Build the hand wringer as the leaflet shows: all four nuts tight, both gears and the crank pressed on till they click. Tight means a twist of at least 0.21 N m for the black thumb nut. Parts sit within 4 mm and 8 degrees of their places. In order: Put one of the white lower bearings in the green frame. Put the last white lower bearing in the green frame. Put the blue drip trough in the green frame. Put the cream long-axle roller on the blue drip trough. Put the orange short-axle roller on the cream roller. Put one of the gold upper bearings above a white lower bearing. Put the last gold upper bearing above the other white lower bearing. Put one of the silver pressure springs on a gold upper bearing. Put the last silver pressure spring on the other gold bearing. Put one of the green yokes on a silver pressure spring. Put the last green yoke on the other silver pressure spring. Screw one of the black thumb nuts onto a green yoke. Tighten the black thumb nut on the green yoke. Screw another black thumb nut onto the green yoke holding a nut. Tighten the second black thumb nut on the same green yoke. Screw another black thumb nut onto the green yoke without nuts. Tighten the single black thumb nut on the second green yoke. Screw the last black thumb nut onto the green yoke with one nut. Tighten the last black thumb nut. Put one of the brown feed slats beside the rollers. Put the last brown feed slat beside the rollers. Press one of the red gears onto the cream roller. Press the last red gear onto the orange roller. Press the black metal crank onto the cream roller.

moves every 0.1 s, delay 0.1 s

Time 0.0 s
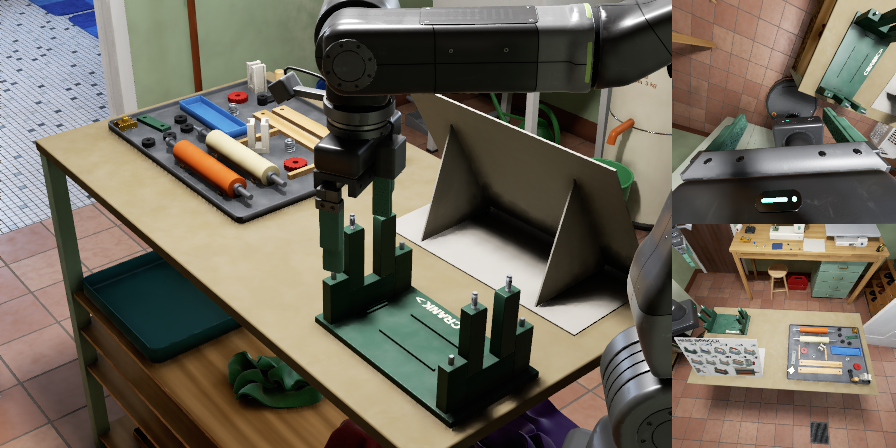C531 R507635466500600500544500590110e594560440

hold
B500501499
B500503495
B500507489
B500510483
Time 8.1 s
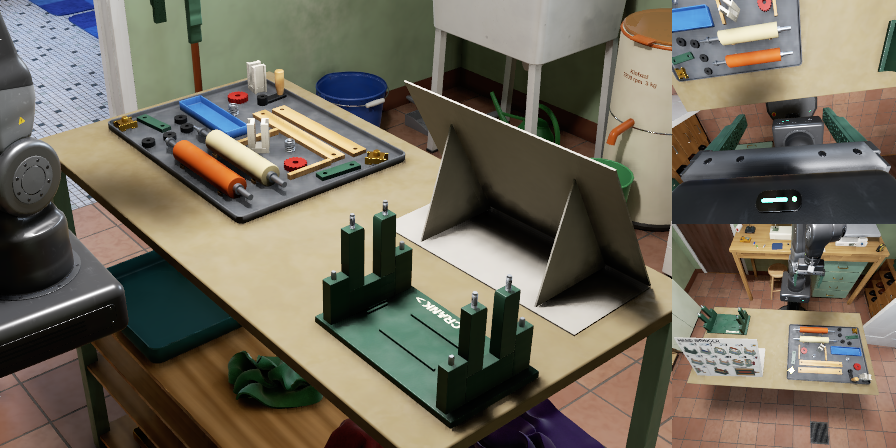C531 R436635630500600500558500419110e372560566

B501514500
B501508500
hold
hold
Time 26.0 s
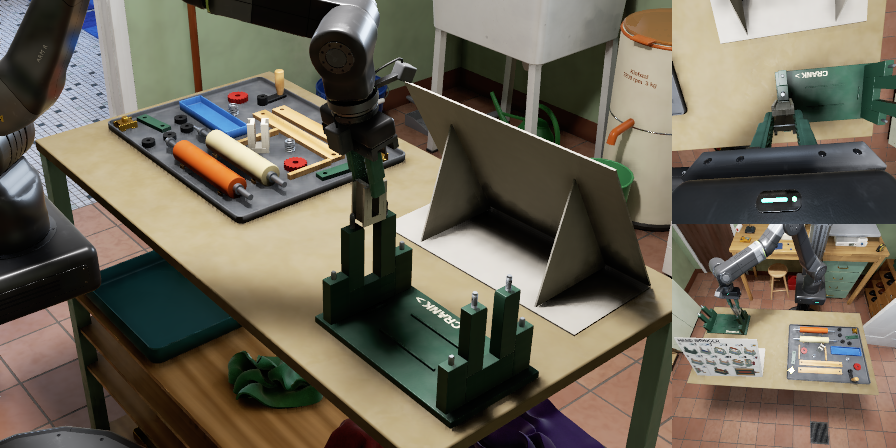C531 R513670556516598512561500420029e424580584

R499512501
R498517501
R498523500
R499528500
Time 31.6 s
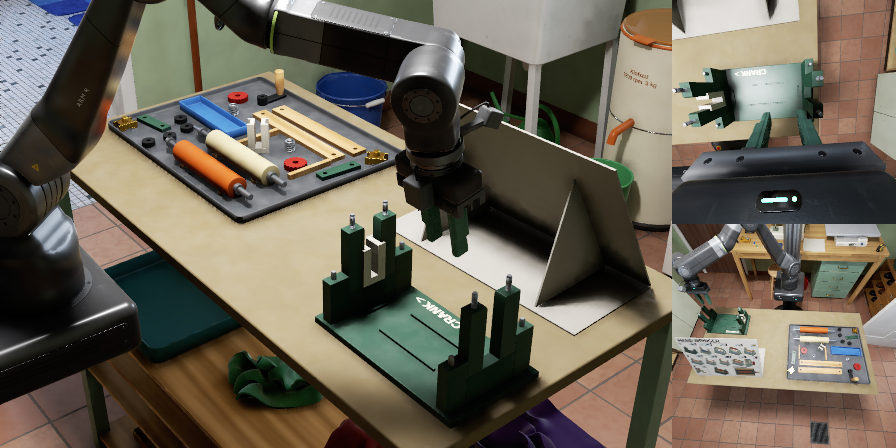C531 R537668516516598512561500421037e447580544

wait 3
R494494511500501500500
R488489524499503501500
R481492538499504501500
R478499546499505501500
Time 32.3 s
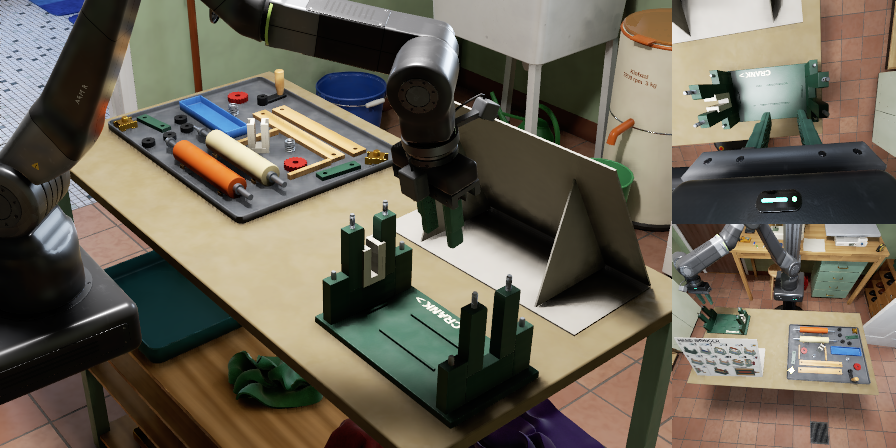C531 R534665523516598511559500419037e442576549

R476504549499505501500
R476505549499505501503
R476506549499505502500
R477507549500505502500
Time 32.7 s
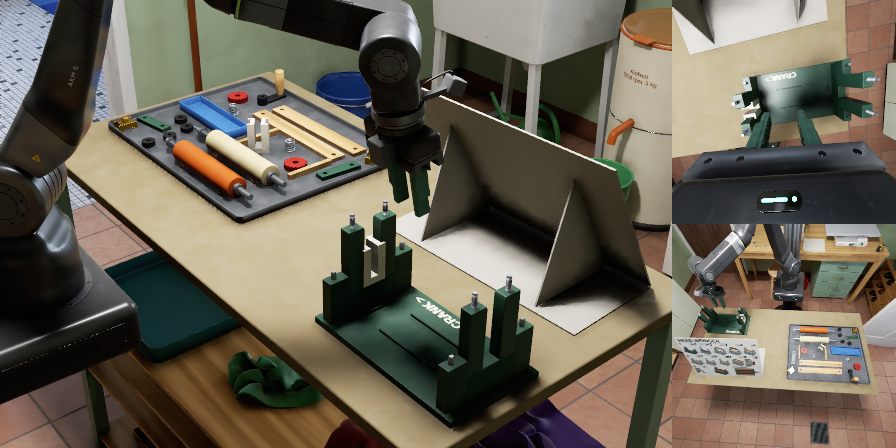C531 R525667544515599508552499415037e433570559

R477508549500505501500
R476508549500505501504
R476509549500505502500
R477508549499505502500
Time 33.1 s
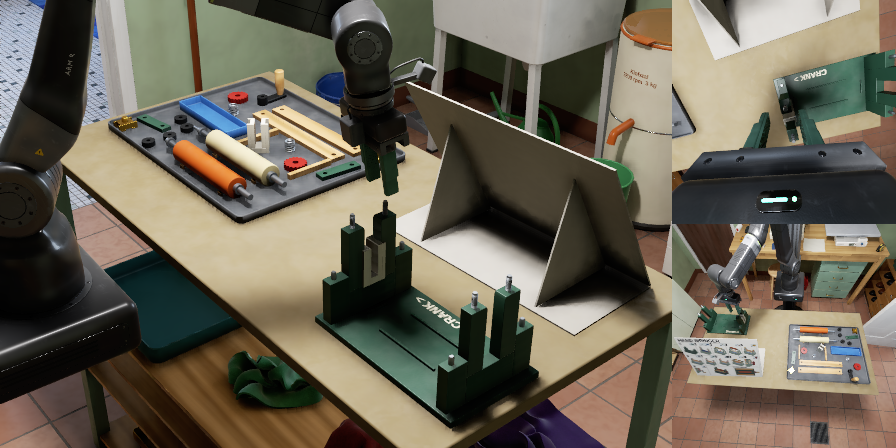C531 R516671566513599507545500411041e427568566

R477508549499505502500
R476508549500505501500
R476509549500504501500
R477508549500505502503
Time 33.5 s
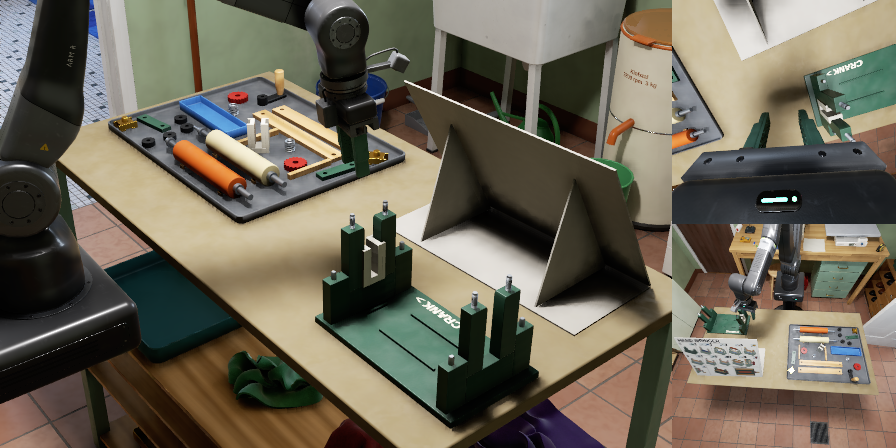C531 R507675588511599504538499408041e422567574

R477509549500505502500
R477509548500505501500
R476508548500505501500
R476508549500505502500
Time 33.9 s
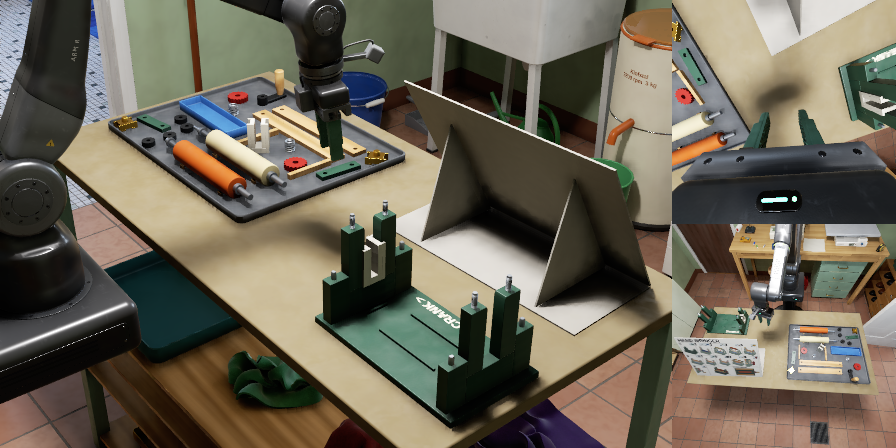C531 R497679609510600502531499405041e420568583

R477509549500505502500
R478509548500505502504
R477508548501505502500
R477508548501505502500
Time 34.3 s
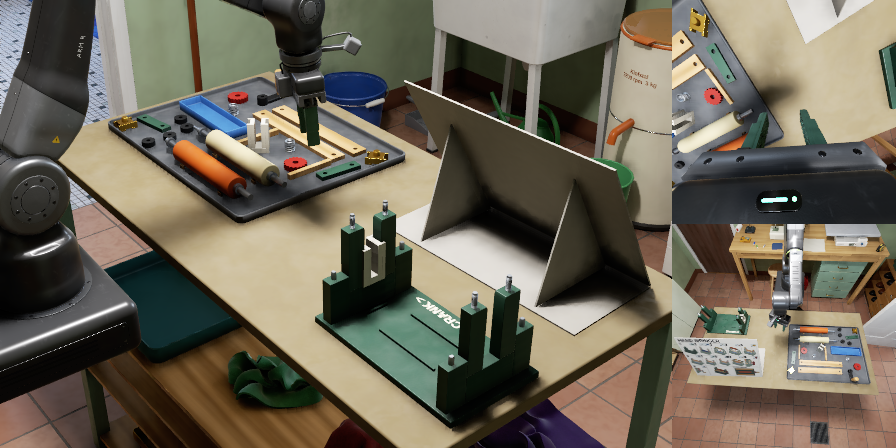C531 R488683631507600501523499403045e420571593

R477509548500505502500
R477509549500505501500
R477508549500504501500
R477508548501504502503
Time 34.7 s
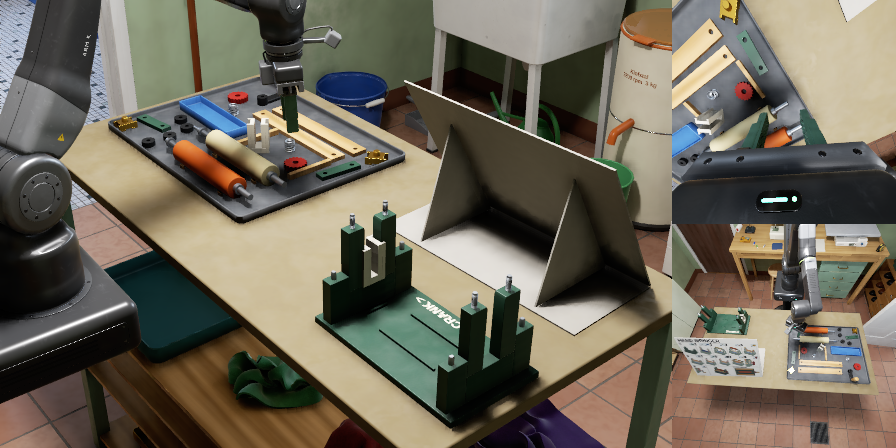C531 R479687653505600500516499401045e418576605

R477509548501505502500
R478510548500505502500
R478511548500505502500
R478512546501505502500
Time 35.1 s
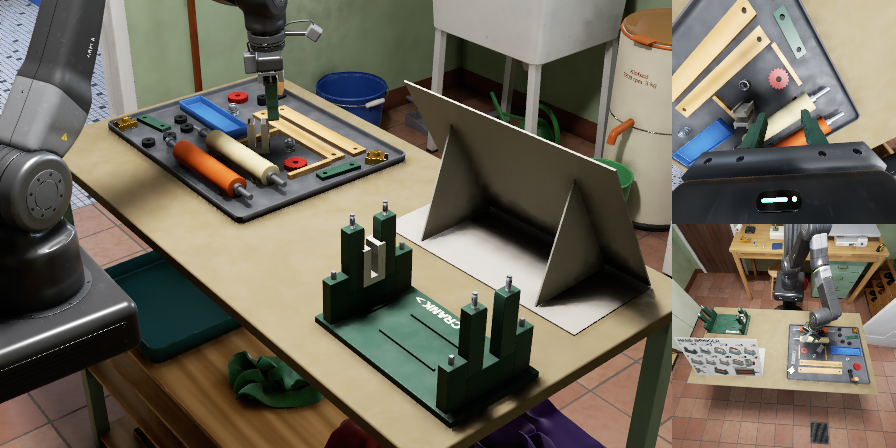C531 R469692675502600499509499400048e417583619

R480513540501505501500
R484513531501504501500
R491512518
R497511506
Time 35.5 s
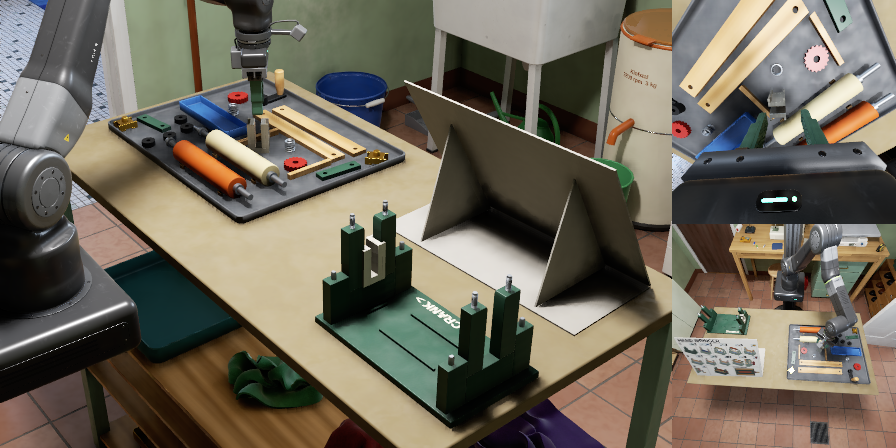C531 R462698691500600499502499400048e416590628

R500506500
hold
hold
hold
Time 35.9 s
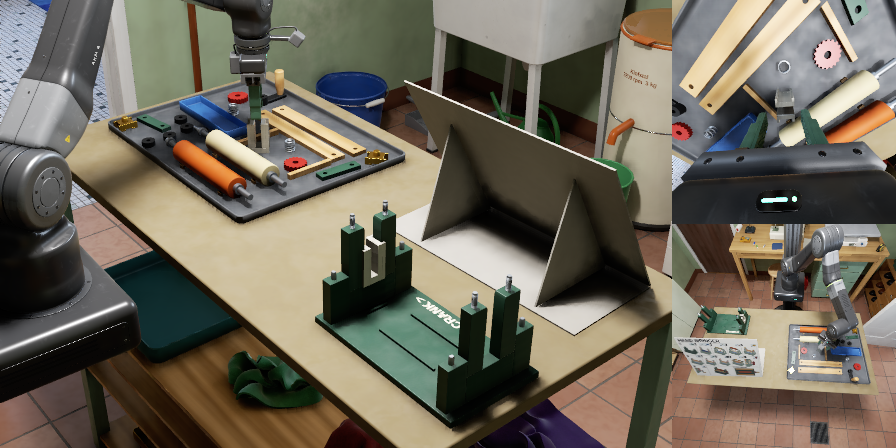C531 R462700692500600500502500400048e416591629

hold
R500499498
R501499497
hold
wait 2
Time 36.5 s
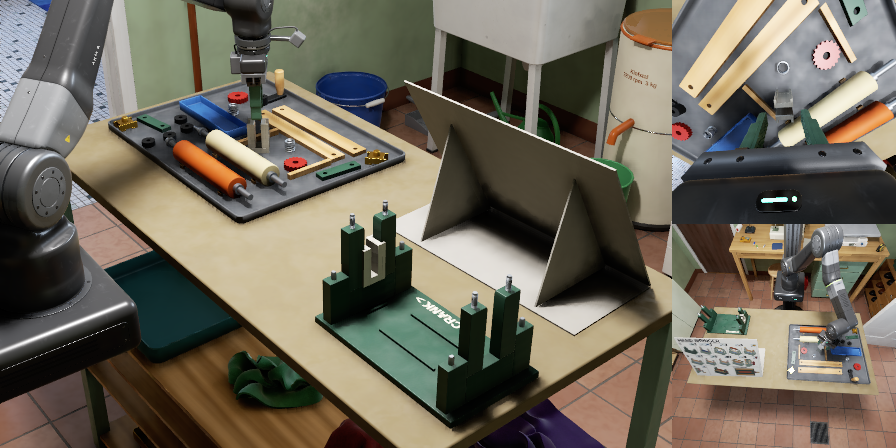C531 R462700692500600500502500400048e416591629

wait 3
R500508498500502500500
R500516498
R500518499500501500500
R500514499500501500500
R500509498
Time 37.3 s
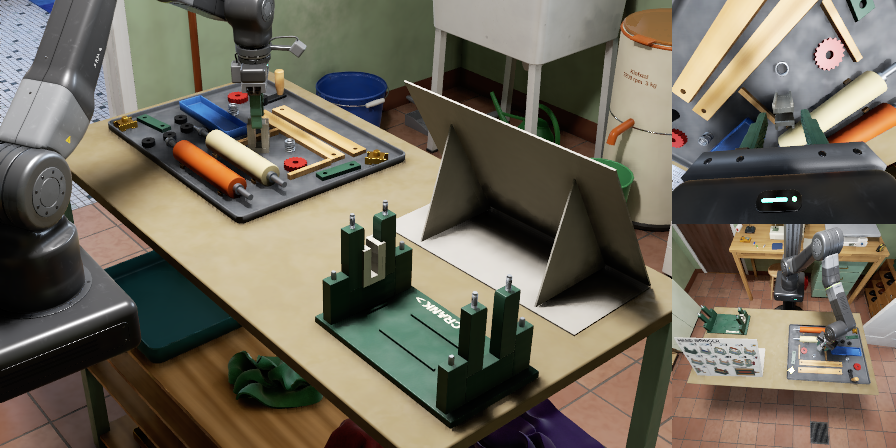C531 R462707692500600500500500400048e418594631

R500504498
hold
hold
R500499499500500500460
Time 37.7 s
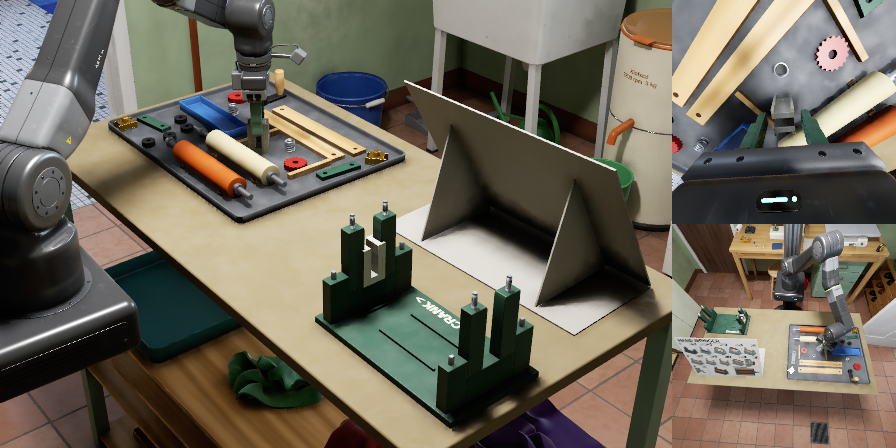C531 R462709692500600500500500400048e418595632

R500499499500500500460
R500499499500500500460
hold
R499499498500500500471
hold
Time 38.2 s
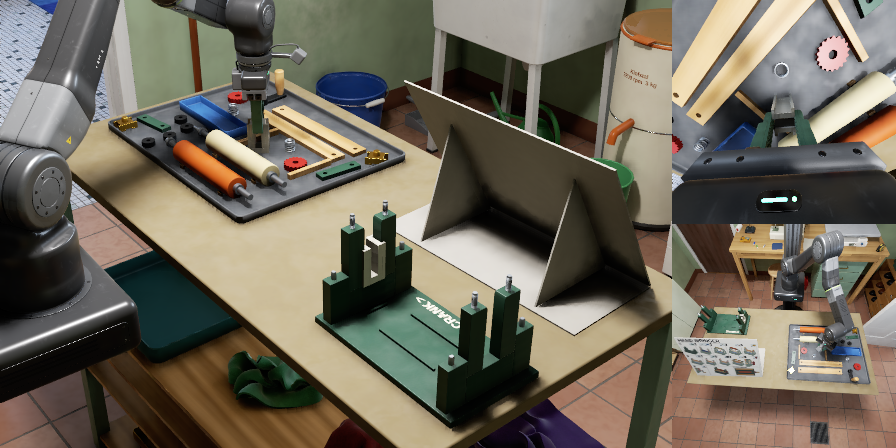C531 R462709692500600500500500400029e418595632

hold
R500499499
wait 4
R504487493501499500500
R510475485500498500500
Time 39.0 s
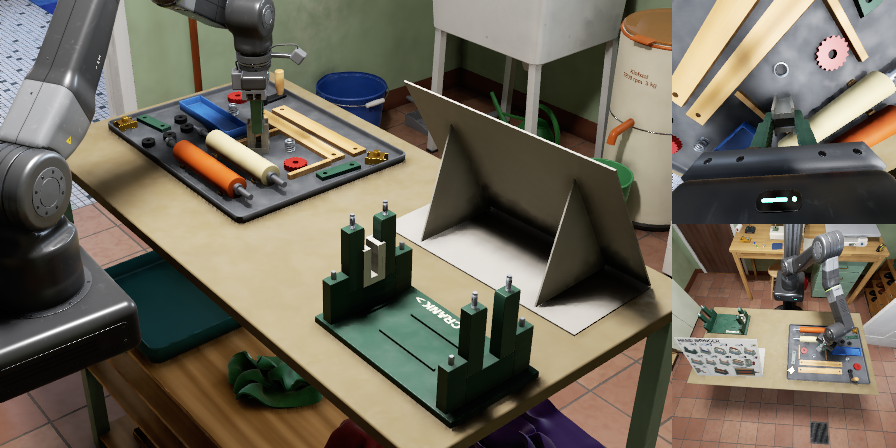C531 R463707691500600500500500400029e418594631

R518473472500497500500
R526478462500496500500
R530481457500495500500
R530483456500495500500
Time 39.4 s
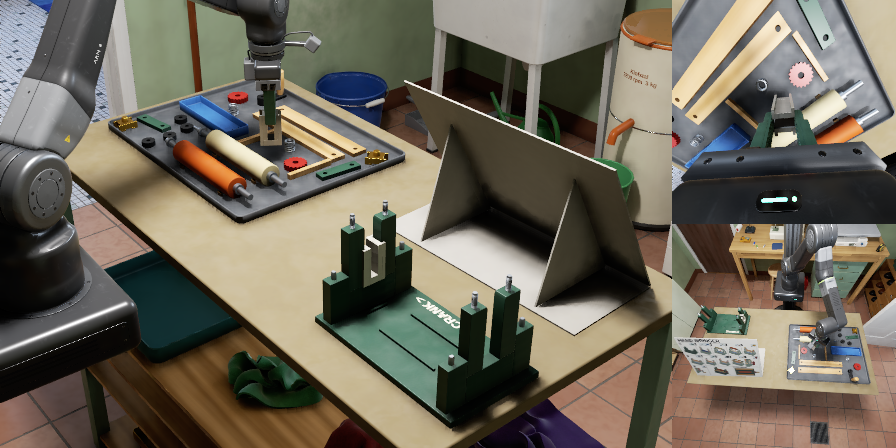C531 R473697676500600500506500400029e421586620

R530484455500496500500
R530485455499496500500
R530486455499495500500
R530487456500495500500
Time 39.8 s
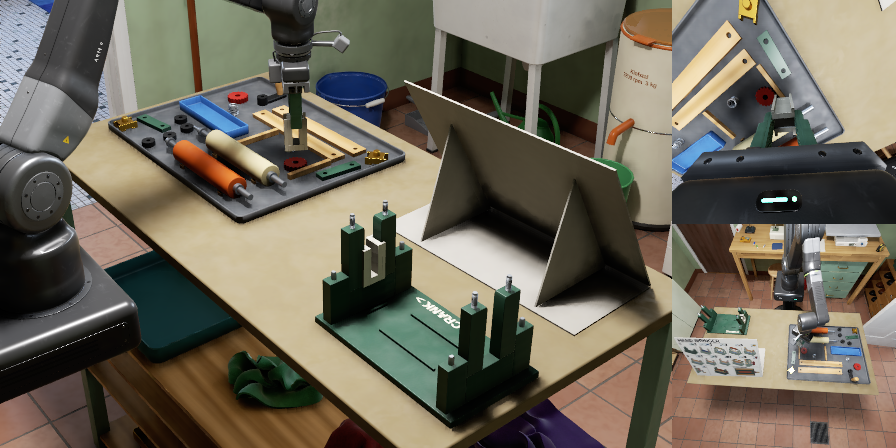C531 R486691656500600500513500401029e426580609

R530486456500495500500
R530486455499495499500
R530486455499496499500
R530487455500496500500
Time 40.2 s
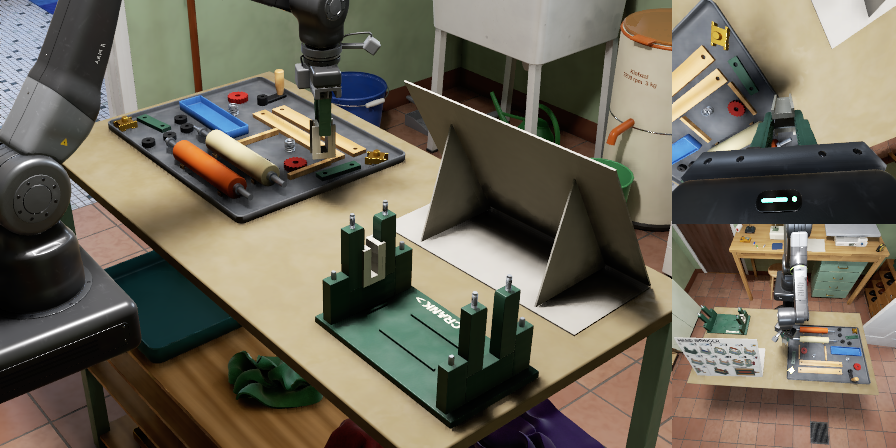C531 R499685637500600500520500402029e430577598

R530487456500495500500
R530487456500495500500
R529486455499496499500
R527486454499496499500
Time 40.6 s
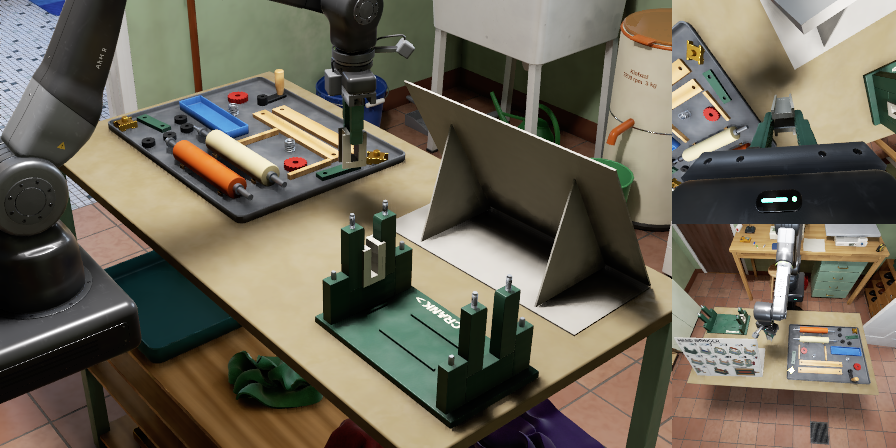C531 R512680617500600500527500404029e435577589

R524486453500495500500
R523486452500495500500
R522487451500495500500
R521486451499496500500
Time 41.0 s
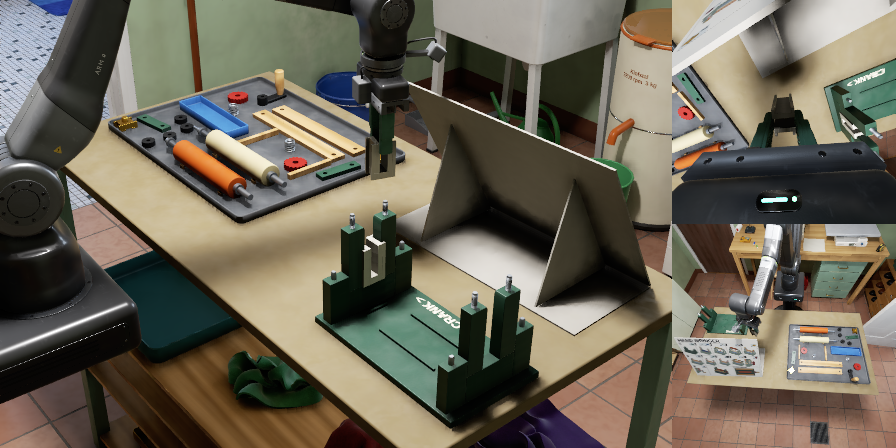C531 R522674596500600500534501406029e439576580

R519486451499496499500
R518486450500495499500
R517486450500495500500
R517487450499496500500
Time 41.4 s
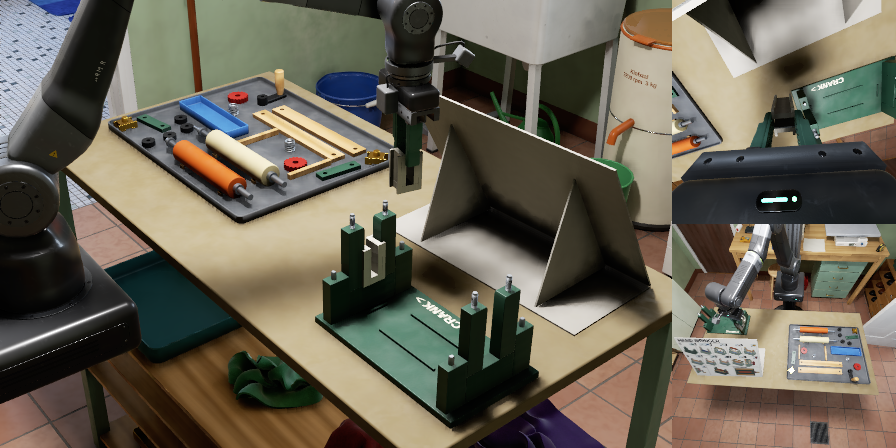C531 R530668574500600500541500409029e443577571

R517487450499496500500
R516486450500495500500
R515486450500495500500
R515486449499495499500
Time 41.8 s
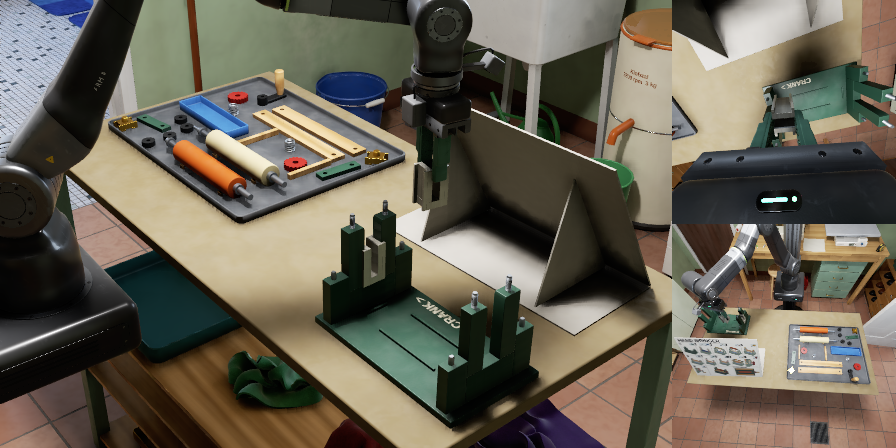C531 R537663552500600500547500412029e448580563

R516488449499496499500
R516488450500496500500
R516491449500495500500
R516493449499495499500
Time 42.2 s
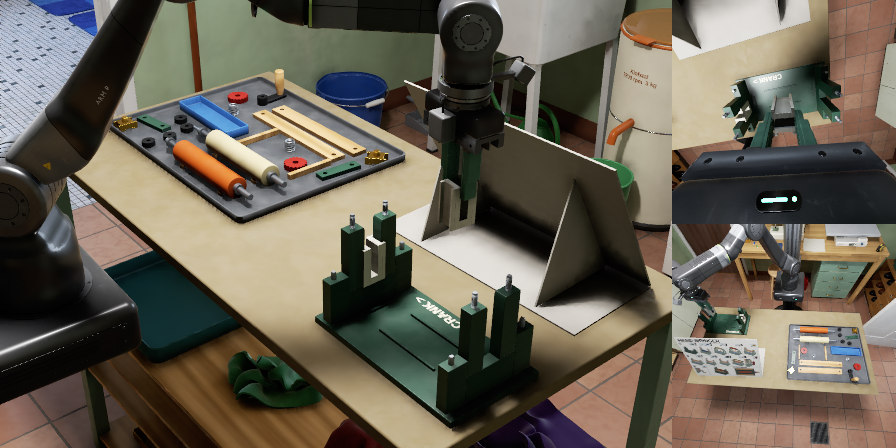C531 R544658529500600500553500415029e456585553

R515499449499496499500
R514505451500496500500
R511516462500496500500
R507523475500496500500
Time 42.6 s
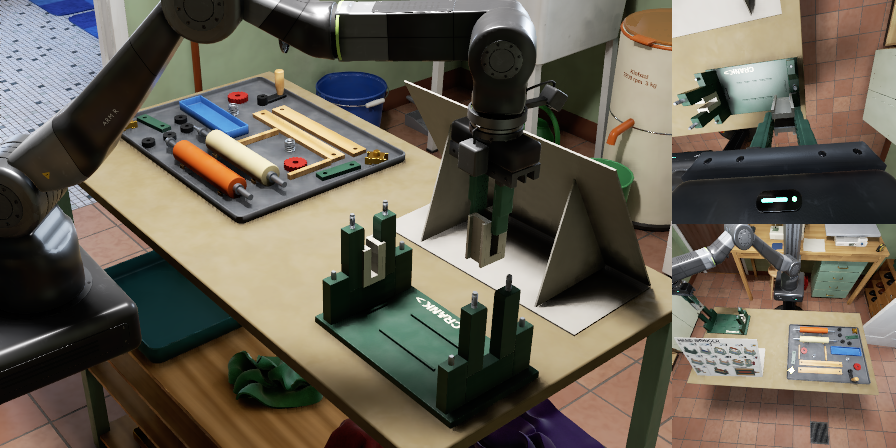C531 R550661508500600500559500419029e464595543

R503520489
R500513497
R498506500499500499500
hold
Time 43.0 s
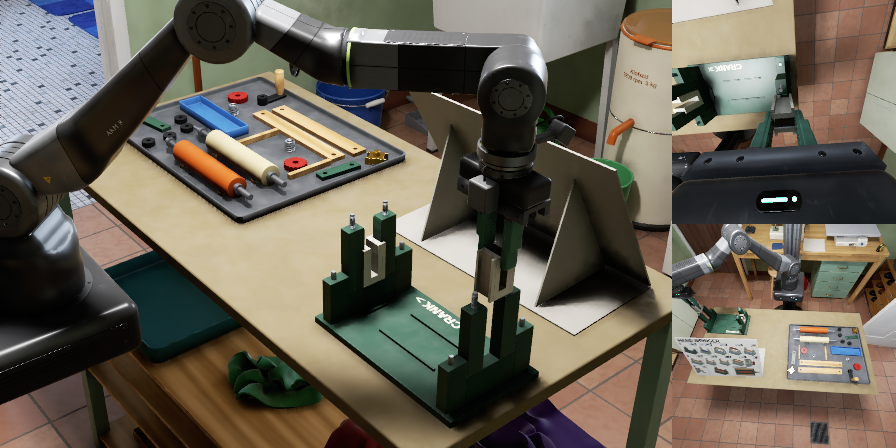C531 R551668505500600500560500420029e466598541

hold
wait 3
R498499502
R497499502
hold
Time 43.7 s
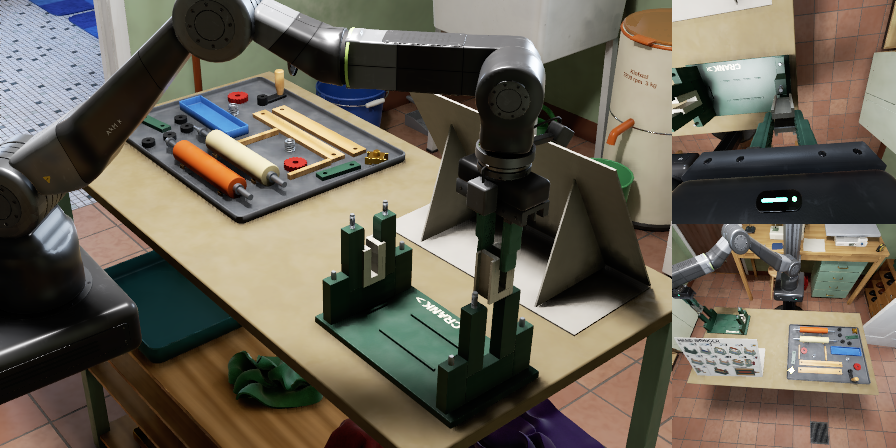C531 R551668506500600499560499420029e466597541

hold
hold
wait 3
R499502500
R499504500
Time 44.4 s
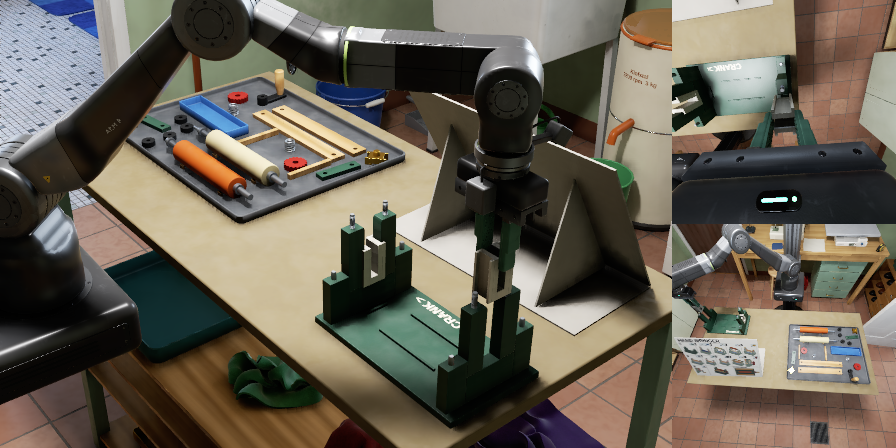C531 R551668506500600499560499420029e466597541

R499506501
R498507501
R498512500
R498518500
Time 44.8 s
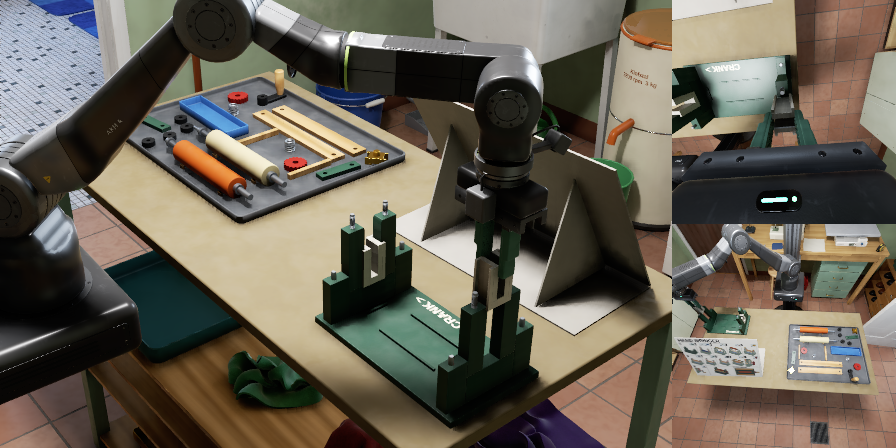C531 R551674506500600499560499420029e466598541

R499524500
R499527500
R499529500
R498529500
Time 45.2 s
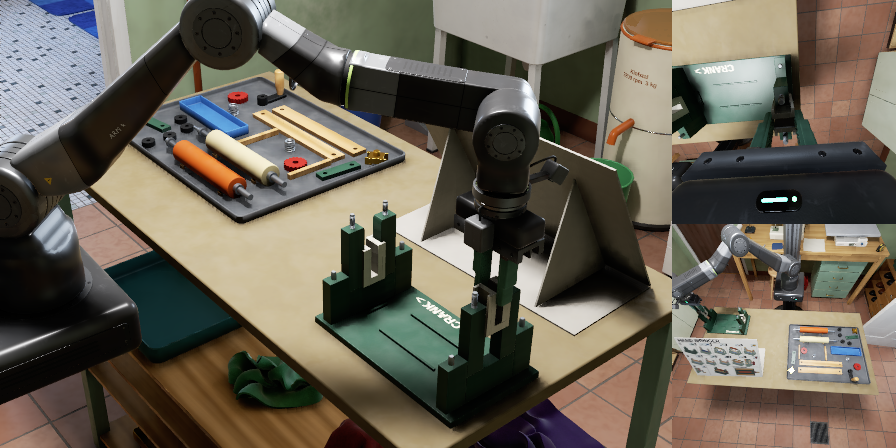C531 R551684506500600499560499420029e468601541

R498527500
R498523501
R498515501
R498508500
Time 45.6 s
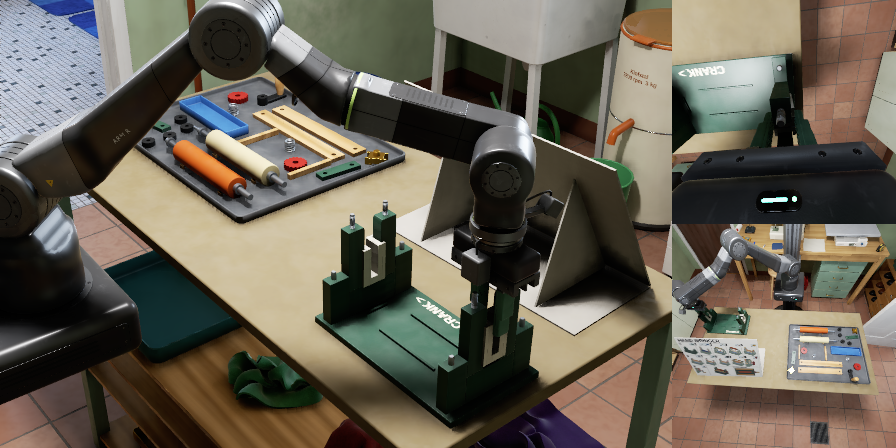C531 R551695506500600499560499420029e471604540

R499502500
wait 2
R499499500500500500510
R498499500500500500508
hold
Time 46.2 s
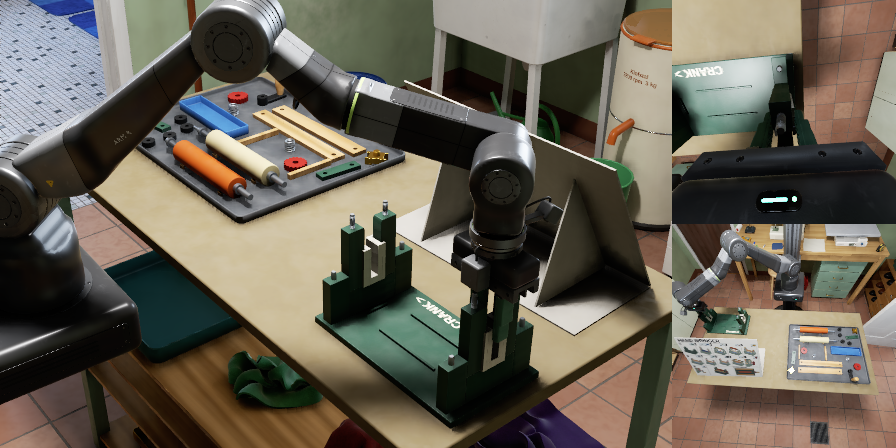C531 R551696506500600499560500420029e471604540

hold
hold
R499499500
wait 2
R499483500
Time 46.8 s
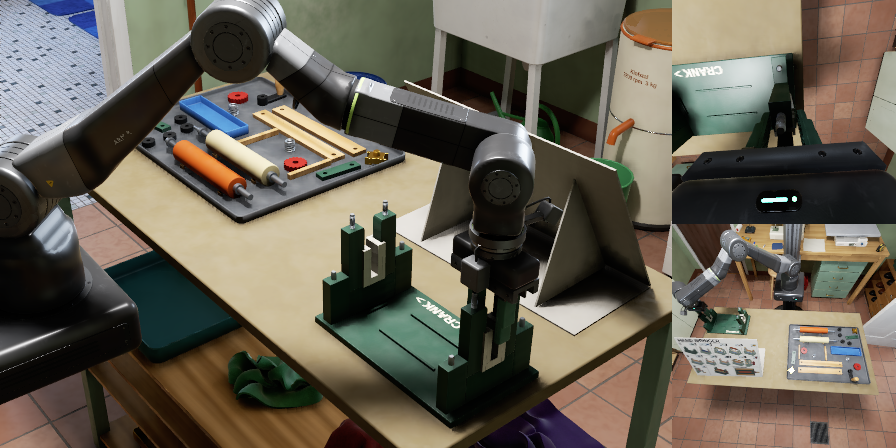C531 R551696506500600499560499420037e471604540

R499466500500501500500
R498453501500505500500
R497449502500508500503
R494448509500509500500
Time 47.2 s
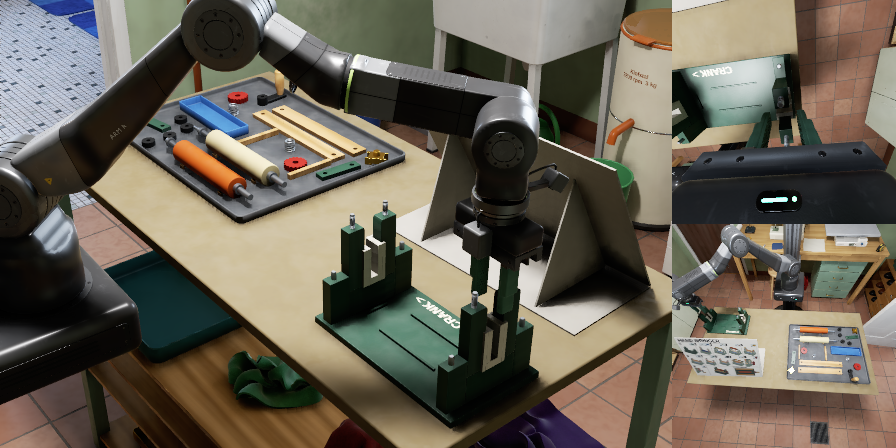C531 R551678506500600499555499416037e467599541

R489452518500509500504
R482463530500509500500
R477476540500509500500
R474488545500509500500
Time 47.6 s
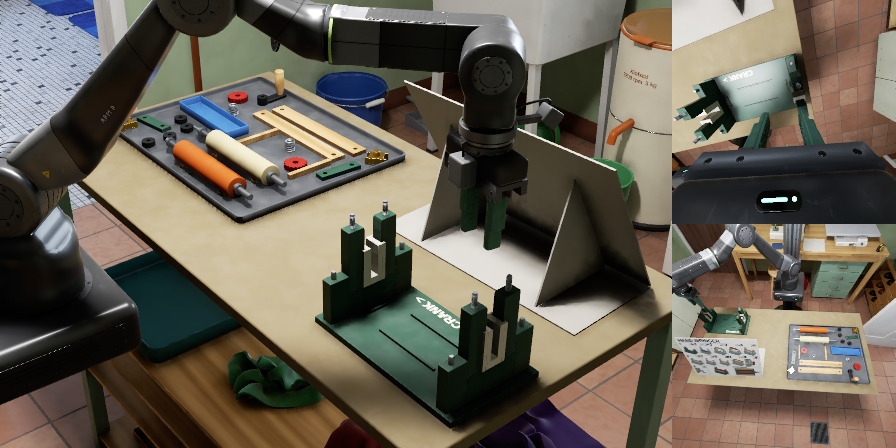C531 R545662518500600499543499410041e458588548

R473496547501509500504
R472501547501509500500
R472505547500509500500
R473508548500509500500
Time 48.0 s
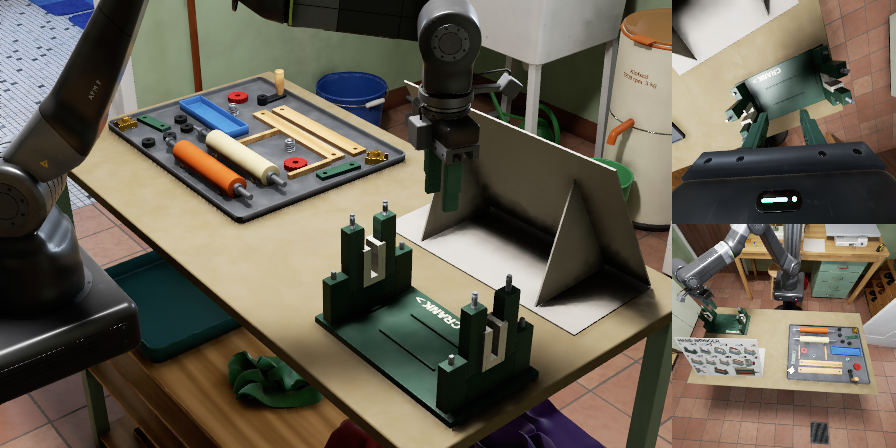C531 R534662539500600499530499405045e446578558

R473509547500509500503
R473509546501509500500
R473510547501509500500
R473510547500509500500
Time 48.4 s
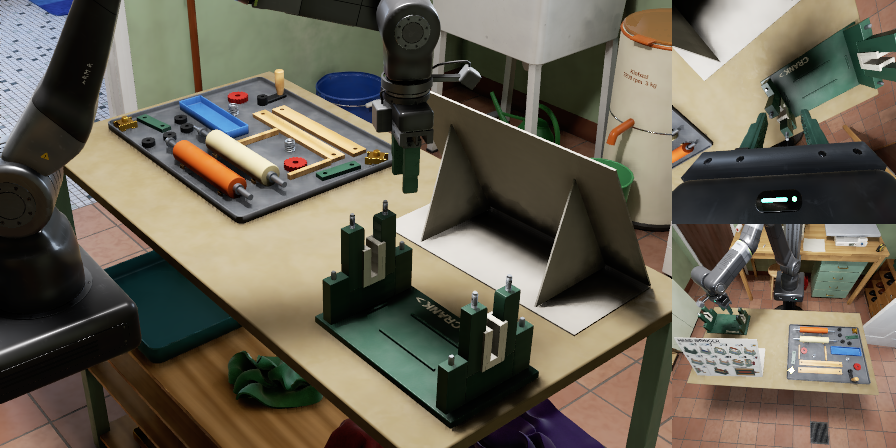C531 R523667560501600500516499401048e437573566

R473510547500509501504
R473510546501509501500
R473510546501509500500
R473510547500508500500
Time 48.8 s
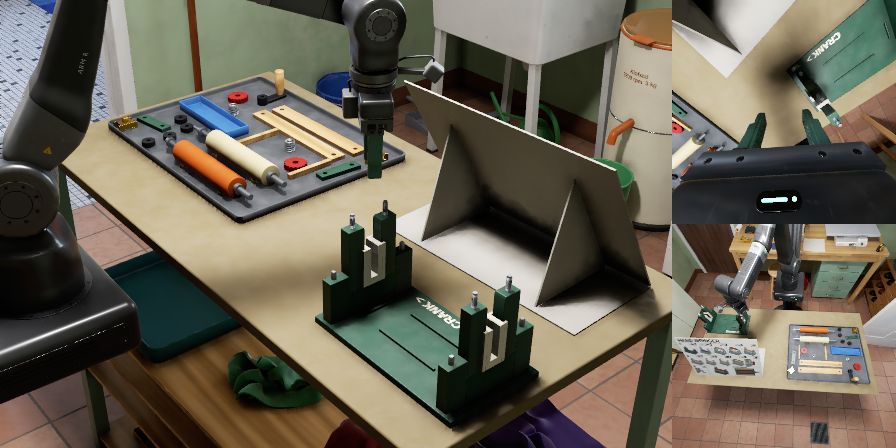C531 R512672581500600500502500400052e431570573

R473510547500508500503
R473510547501509500500
R473510546501509500500
R473510546501509500500
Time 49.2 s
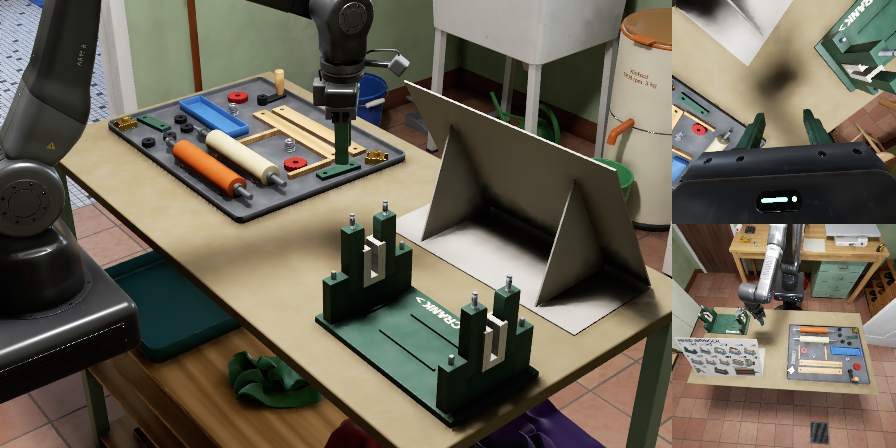C531 R501677601500600499489499401055e426569580

R473510546501509500504
R473511546500509500500
R474511546500509500500
R474510546501509500500
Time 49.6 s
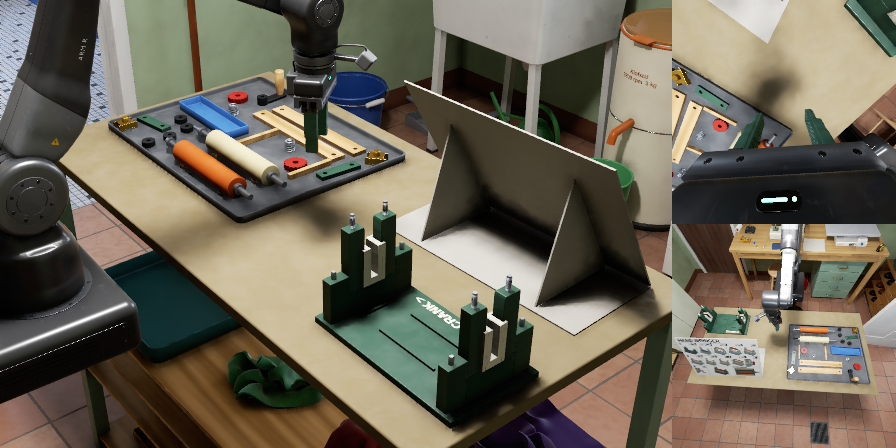C531 R489682625500600499474499404059e422570589

R474510546501509500503
R473511546501509500500
R474511546501509500500
R474510546501509500500
